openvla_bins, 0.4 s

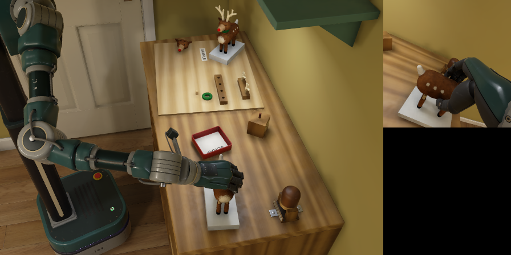R 86 146 1086, 25 46 86, 96 -23 -16, 49, tips 15 14 124, 21 78 125, 3 79 125, -11 78 121, -27 75 109. Base. Camera 1028, 0 -69 -72

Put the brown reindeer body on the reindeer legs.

128 134 131 128 126 124 91 128 128 128 128 128 128 128 128 128 128 128 128 128 128 128 128 128 128
